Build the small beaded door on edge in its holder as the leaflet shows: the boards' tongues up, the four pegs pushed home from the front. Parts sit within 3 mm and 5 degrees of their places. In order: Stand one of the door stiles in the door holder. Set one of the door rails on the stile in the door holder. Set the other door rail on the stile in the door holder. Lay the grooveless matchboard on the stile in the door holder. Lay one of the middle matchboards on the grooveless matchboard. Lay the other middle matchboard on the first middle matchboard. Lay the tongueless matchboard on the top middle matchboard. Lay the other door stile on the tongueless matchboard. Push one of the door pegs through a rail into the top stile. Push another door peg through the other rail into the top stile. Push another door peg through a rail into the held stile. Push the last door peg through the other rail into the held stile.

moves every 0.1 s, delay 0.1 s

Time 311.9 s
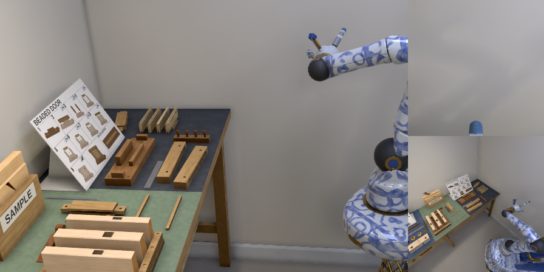C525 R605634696537507593593493464142t500418647i571541647m429541647e651610601

hold
R500498500
R500493500e500493500
R500486500e500485500
R500480500e500480500
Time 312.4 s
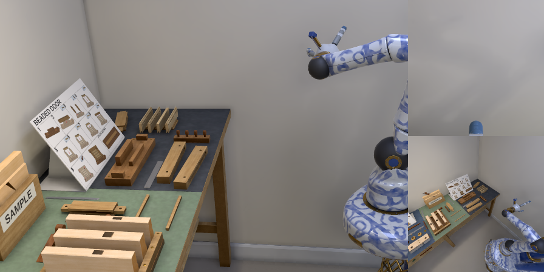C525 R605631696537507593593493464142t500418647i571541647m429541647e651609601

R500476500e501479500
R500474500e501479500
R500475500e500479500
R500479500e500479500
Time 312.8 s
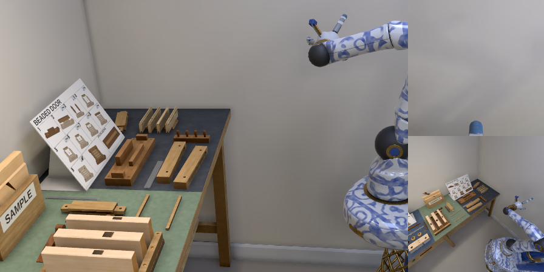C525 R605621696537507593593493464142t500418647i571541647m429541647e651600601

R500480500e500479500
R500480500e499480500
R500480500e499480500
R500480500e500480500
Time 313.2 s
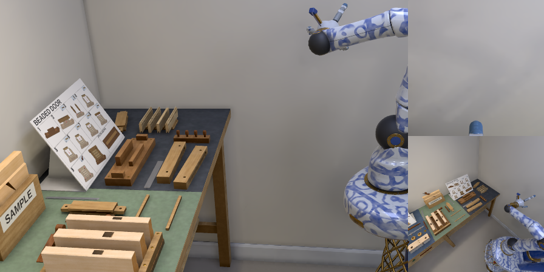C525 R605611696537507593593493463142t500418647i571541647m429541647e651591600

R500480500e500480500
R500480500e500479500
R499480500e499479500
R499482500e499479500
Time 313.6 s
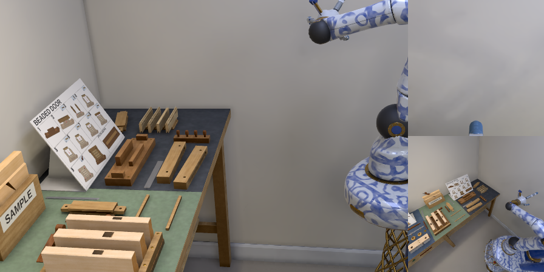C525 R605603696537507593593493464142t500418647i571541647m429541647e651582600

R500487500e499480501
R500494500e499489501
R500498500
R500499500
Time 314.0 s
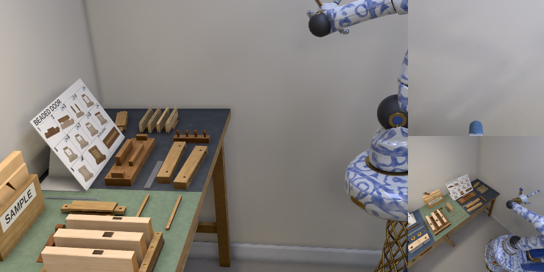C525 R605598696537507593593493464142t500418647i571541647m429541647e651574601

hold
hold
R498500500
R487507497497496497500
R466521489492489492500
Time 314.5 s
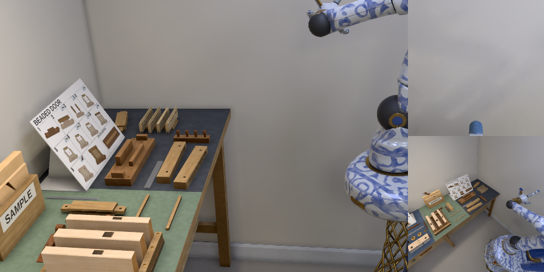C525 R605598696537507593593493464142t500418647i571541647m429541647e651574601

R441540476486481486500
R419561458480472479500
R407583432475463472500
R408604400472454465500
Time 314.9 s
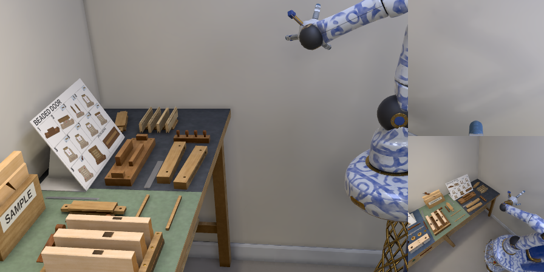C525 R574620683508525596593464502142t500418647i571541647m429541647e639573604

R425619367470447460500
R451622347470444462500
R470602353470449476500
R470568377467461495500
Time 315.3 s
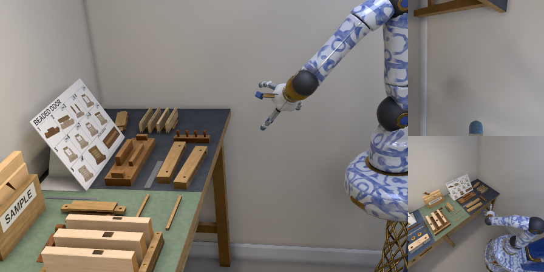C525 R542672625468568566533443575142t500418647i571541647m429541647e617574600

R459536396463474508500
R452516399458482512500e477506497
R459506397455485509500e475507498
R477502397454485500500
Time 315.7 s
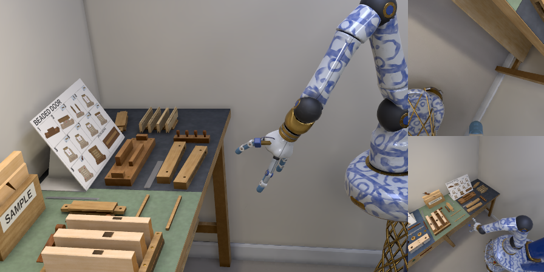C525 R524686583445582516507485599142t500418647i571541647m429541647e608576597

R500500402457485490500e476510494
R518499414463486481500
R534501431471485473500
R544504449480486468500
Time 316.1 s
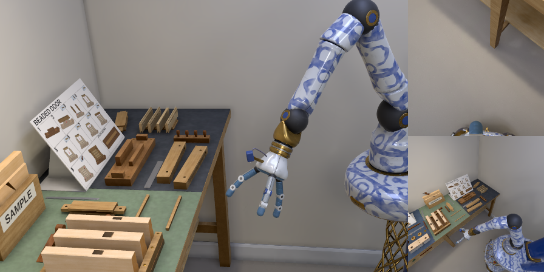C525 R523688535462579451491549586142t500418647i571541647m429541647e595581593

R547505466488488467500e478513494
R545505480495490468500e479512496
R538504489501492473500e483511495
R530503493504494478500e487510494
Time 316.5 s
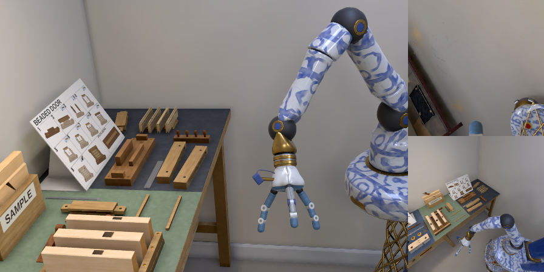C525 R542691521502577436503564577142t500418647i571541647m429541647e589585591

R522502496505497483500e491508494
R514501499504498489500e494505496
R509500500503498493500e495503497
R504501500e497502498
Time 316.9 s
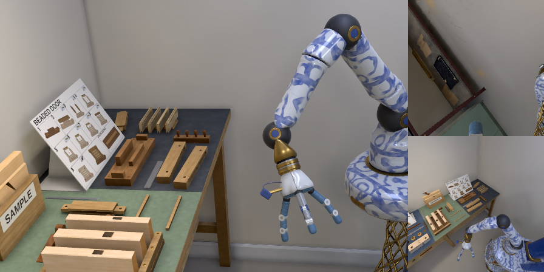C525 R552692518526577441514557581142t500418647i571541647m429541647e585588589

R501500500501500499500e499501500
hold
R499499500
hold
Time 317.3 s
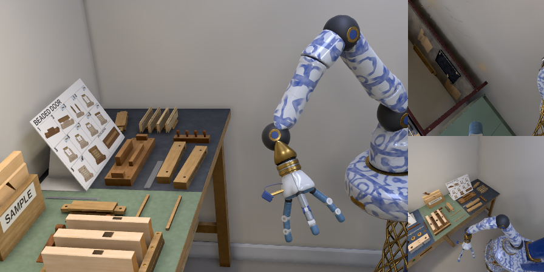C525 R554692519529577443515555582142t500418647i571541647m429541647e584589588

Rt500500499i497498500m501499499
Rt500516505i485491505
Rt500522507i485491505m502499500
Rt500522506i485491504m504498501
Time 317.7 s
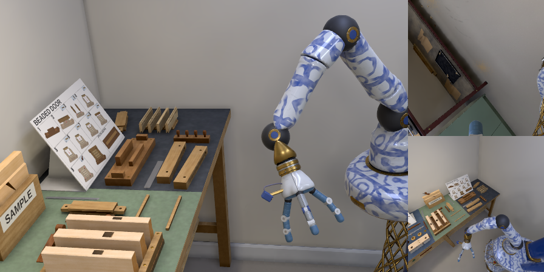C525 R554692518529577443515555582135t500426649i563536649m431540646e584589588

Rt500523504i485491503m505497501
Rt500523502i484491502
Rt500523500i484491501m504498500
Rt500523498i484491500m504498500
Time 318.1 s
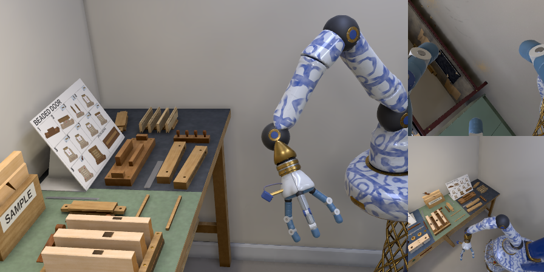C525 R554692518529577443515555582097t500457655i544525653m435537647e584589588

Rt500520497i485491499m504498500
Rt500517496i485491498m504497500
Rt500512495i485492497m504497500
Rt500509495i486492496
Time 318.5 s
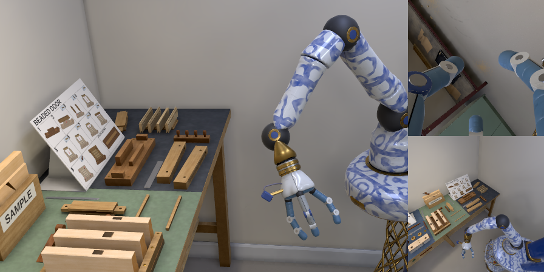C525 R554692518529577443515555582066t500479652i528516652m440535647e584589588

Ri487493496m502499500
R500498500i489494496
R500493500i493496498
R500487500
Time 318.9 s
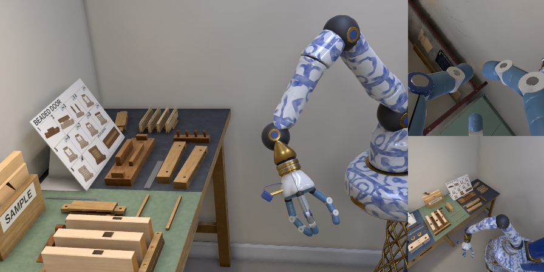C525 R553691518529577443515555582045t500488647i511506647m443533647e585588589

R501481500
R500480500
R500485501
R500491501
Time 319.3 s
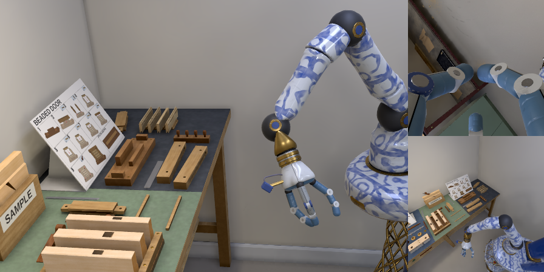C525 R554684518528577443515555582043t500488647i509505647m443533647e589585590

R500496500
hold
hold
hold
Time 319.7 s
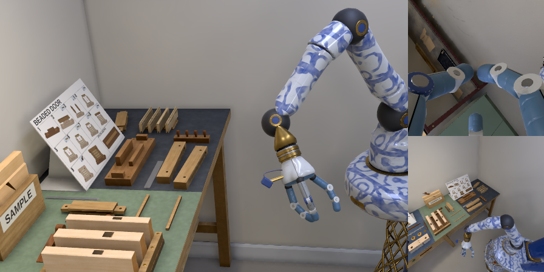C525 R554682518529577443515555582043t500488647i509505647m443533647e590585590

B501498498
B504493493
B509485485
B513477477
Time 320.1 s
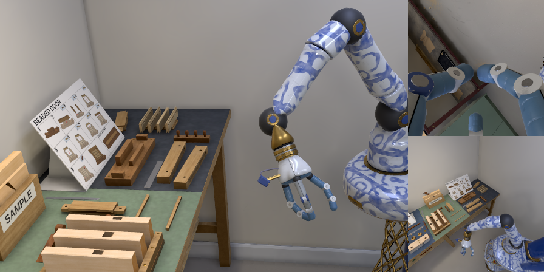C525 R549682522527577442517555582043t500488647i509505647m443533647e586585593

B517469469
B521463462
B524457456
B527450450
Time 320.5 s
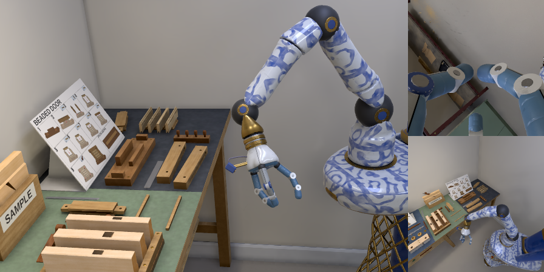C525 R528682541522577440524555580043t500488647i509505647m443533647e575585605

B529446446
B530443444
B531441442
B532439440
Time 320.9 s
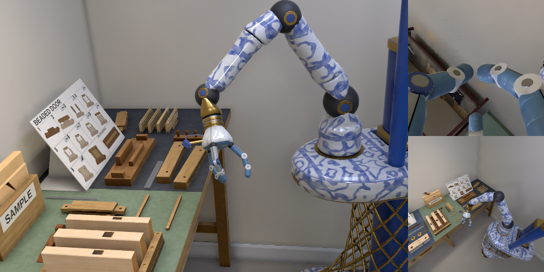C525 R493682583510577437539555573043t500488647i509505647m443533647e549585640

B532439439
B531441441
B530444444
B529446447
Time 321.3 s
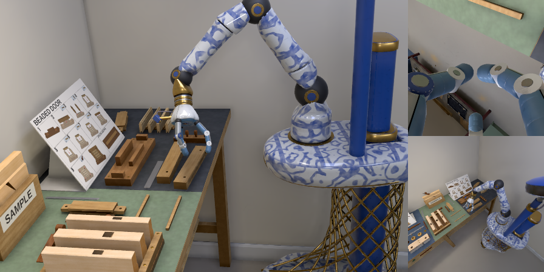C525 R470682624500577436550555566043t500488647i509505647m443533647e535585667

B527450450
B523456456
B520463463
B517470470
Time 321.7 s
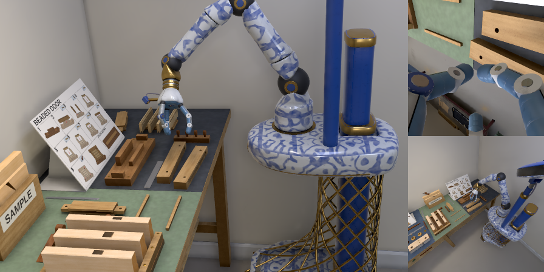C525 R455682663491577437559556558043t500488647i509505647m443533647e526585698

B513478477
B509485484
B504493493
hold
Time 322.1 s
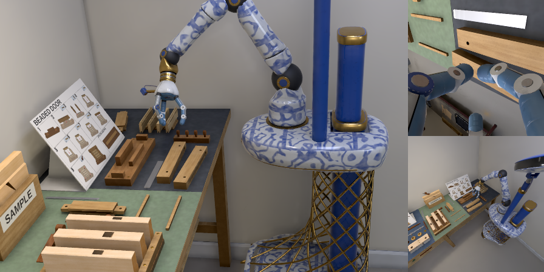C525 R450682681487577437563556554043t500488647i509505647m443533647e522585714

hold
hold
hold
R500508497
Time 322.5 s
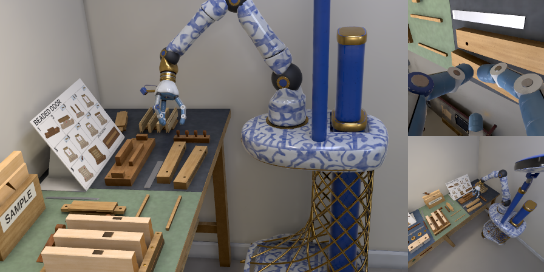C525 R450682681487577437563555554043t500488647i509505647m443533647e522585714

R499518494500499500500
R497529492501498500500
R497536492
R499532493501499500500
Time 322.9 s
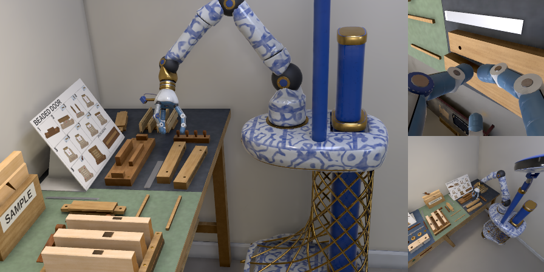C525 R449692678488577438562555556043t500488647i509505647m443533647e518588715

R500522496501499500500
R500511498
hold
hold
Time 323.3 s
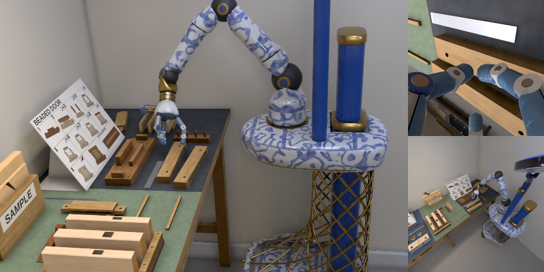C525 R448700676489578438561554557043t500488647i509505647m443533647e512593716

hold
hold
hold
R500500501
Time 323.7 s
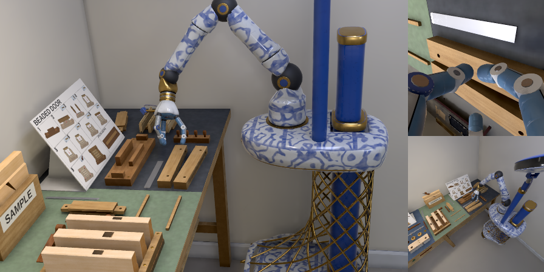C525 R448700676489578438561554557043t500488647i509505647m443533647e512593716

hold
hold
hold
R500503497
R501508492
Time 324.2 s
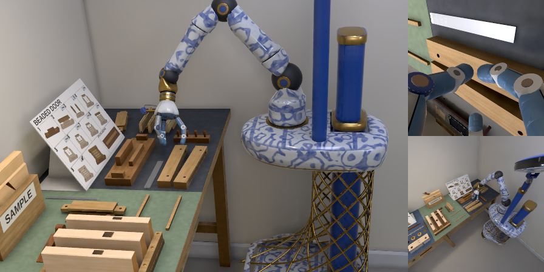C525 R448700677489578438561554557043t500488647i509505647m443533647e512593716

R501515486
R501520482
R501522482
R501521485
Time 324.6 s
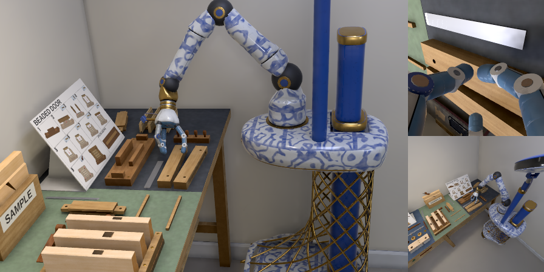C525 R449708670489578438561554557043t500488647i509505647m443533647e508596715

R500518489
R500515492
R500511496
R500507498
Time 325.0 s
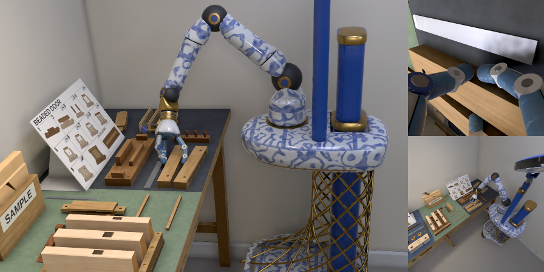C525 R448716665489578438561554557042t500488647i509505647m444532647e502602715

Rm500501499
hold
Rm499502498
Rm498503499
Rm496503499
Rm496503500
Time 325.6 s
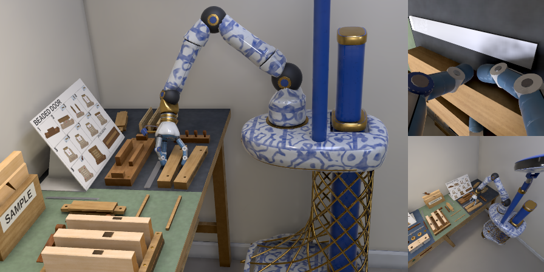C525 R448717665489578438561554557042t500488647i509505647m444533646e502602715

hold
Rm498501501
Rm500498502
Rm505495502
Rm515491502
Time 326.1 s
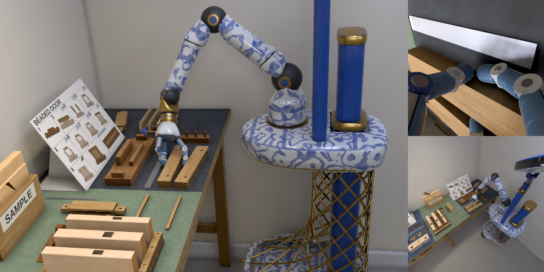C525 R448717665489578438561554557044t500488647i509505647m441534647e502602715

Rm515492502
Rm515492501
Rm515492500
Rm515492499
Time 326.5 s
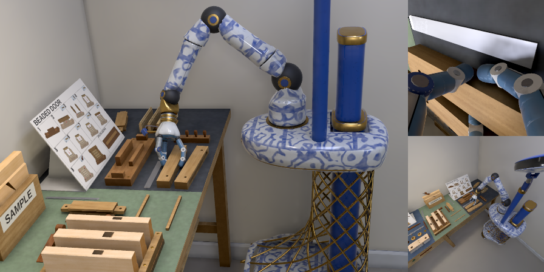C525 R448717665489578438561554557034t500488647i509505647m455526649e502602715

Ri498501499m515492498
Rt500502499i496502498m515491498
Ri495503498m514491498
Rt500504498i493504498m514490498
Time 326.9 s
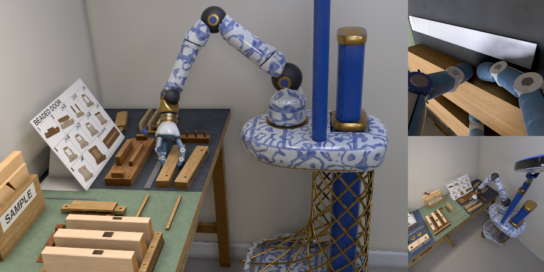C525 R448717665489578438561554557032t500487647i510504647m459525649e502602715

Rt500505497i492505498
hold
hold
R500494500
R500487500500500501500
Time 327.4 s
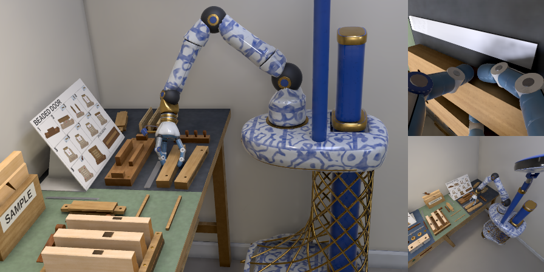C525 R448717665489578438561554557031t500488646i509505647m459525649e502602715

R501474499502499504500
R501462498504498507500
R502457497506496512500
R502459496509493518500
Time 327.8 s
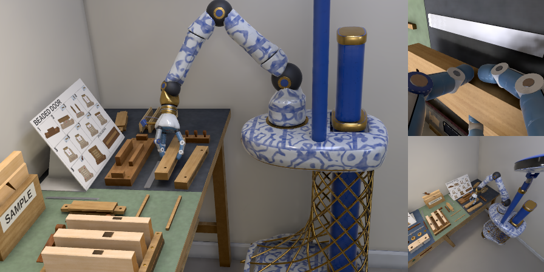C525 R448706665485579441557556560031t500489646i509506647m458524649e509594712

R502466495513491521500
R502473494515490523500
R502477494517489523500
R503480494518488522500
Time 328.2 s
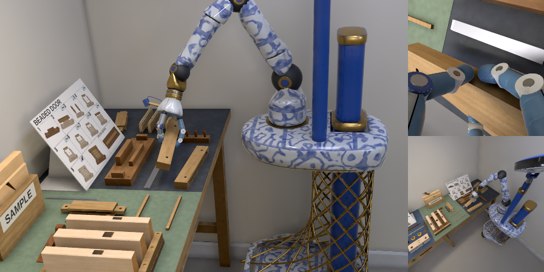C525 R449690663464582455527555579031t500489646i509506647m458524649e528580705

R503480493519487522500
R503481493519488520500
R503484493517490516500
R503489494513492512500
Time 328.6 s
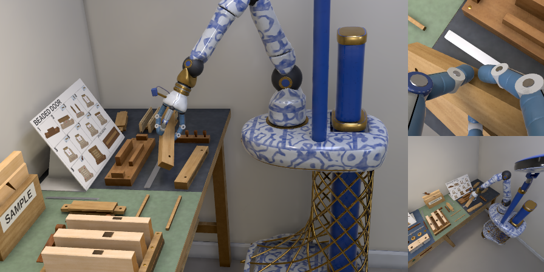C525 R449681660446579471497532595031t500489646i509506647m457524649e539576698

R502490495512493511500
R502491496511494509500
R502491494511494508500
R501493495510495507500
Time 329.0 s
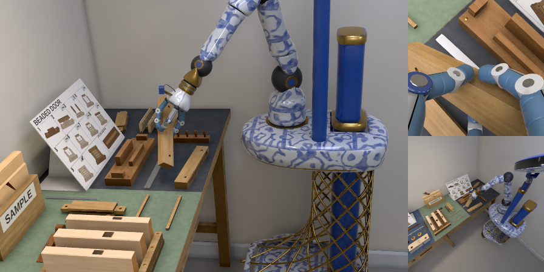C525 R450677657437574479483514598031t500489646i509506647m457523649e546575690

R502493495509495506500e512500483
R502493495509496506500e511500486
R502493492511495508500
R502494488518491509500
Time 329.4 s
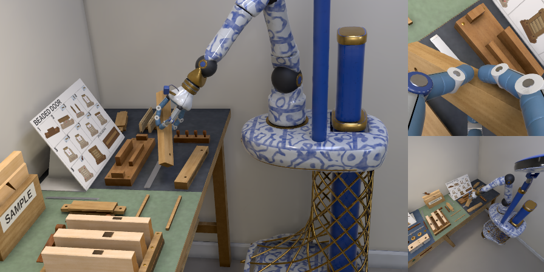C525 R450673655431571484475498597031t500489646i508506647m457523649e550574685

R504497484524489510500
R505504483528488509500
R503512486528489506500
R502517489529491503500
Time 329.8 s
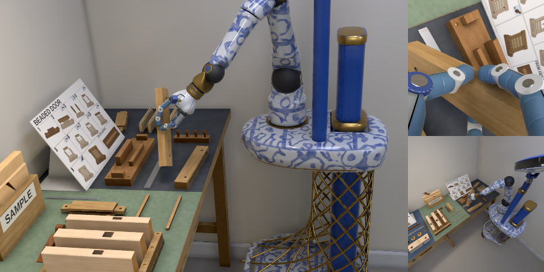C525 R451674649425566498463460584031t500489646i508506647m457523649e551577674

R502518493527494501500
R501515497520496500500
R500509499512497500500
R500504500506499500500
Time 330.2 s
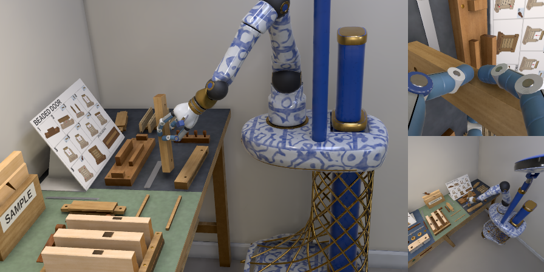C525 R452680647424564513457436563031t500489646i508506647m457523649e550581663

hold
hold
hold
R501499500500499500500
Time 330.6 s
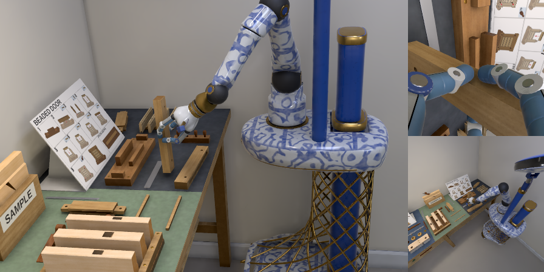C525 R452681647424563516456432559031t500489646i508506647m457523649e549583661

R501501500501499500500
R500502500501498500500
R500504500502497501500
R500505501503497501500e502504492
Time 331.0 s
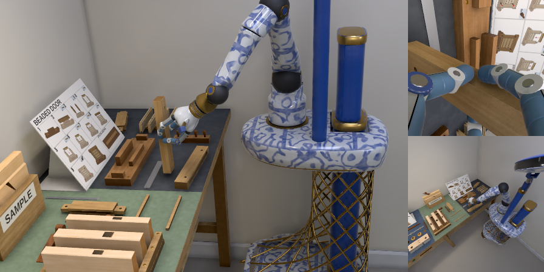C525 R452682647424563515455432558031t500489646i508506647m457523649e549583661

R500505500502497501500
R500505500501498500500
R501505501501499500500
R501505500
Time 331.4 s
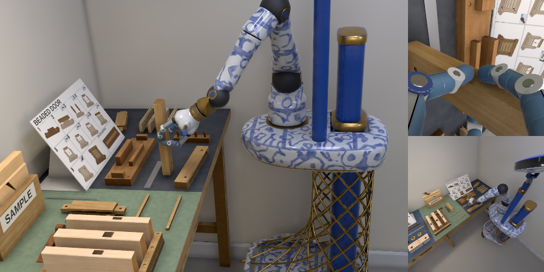C525 R451685647423562513453430554031t500489646i508506647m457523649e549585657

R500505500
R500505501
R500505501
R500499500
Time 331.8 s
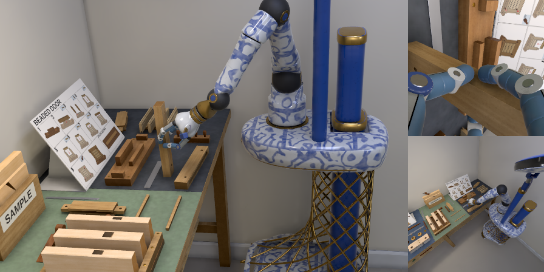C525 R452687647422561513454429553031t500489645i509507647m457524649e549586655

R499498501t500498502i500498500
Rt500497503i500496500
Rt500497503i499496500
Rt500499501
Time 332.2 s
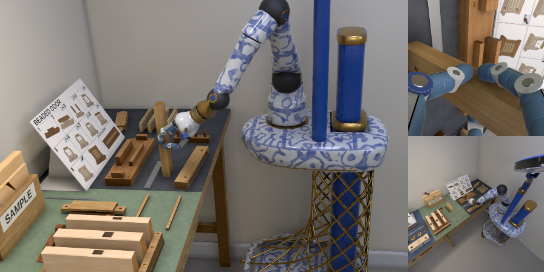C525 R451686647422561513453429553032t500486648i510504647m458522649e549585656

Rt500502499i496500498
Rt500491499i506504500m490506500
R500500501t500493498m485509499
Rt500493498i506504500m485509499
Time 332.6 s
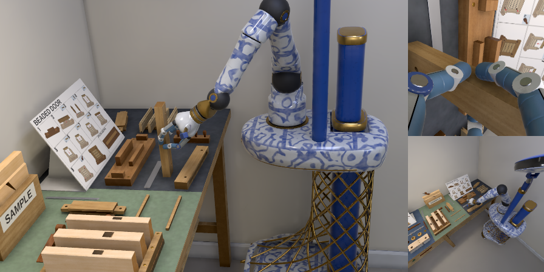C525 R451687647422562513453430554039t500482648i512504647m455524649e549585656

R500500500t500491498i506504499m485509497
Rt500487500i505505499m490507498
Rt500490501i506506500m492506499
Rt500496501i508506501
